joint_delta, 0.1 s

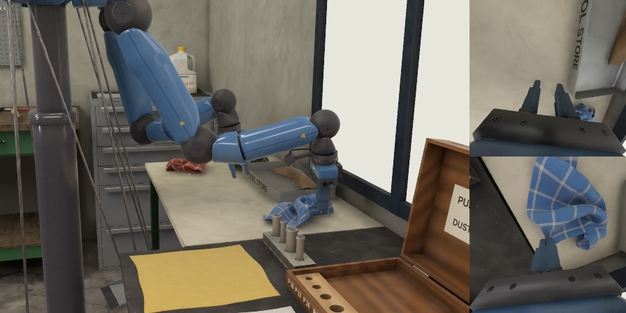R joints 19 22 85 9 -105 -7, 559 -344 861, 9 13 -99, 16 98 14, 2. L joints -46 10 107 -10 -108 -58, 413 -69 889, 24 0 -97, 96 -17 23, 30. Torso joints 679. Base. Camera -32 -1522 1289, 27 93 -23, 96 -28 1

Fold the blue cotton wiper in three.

R530496522536481548498 B500500500
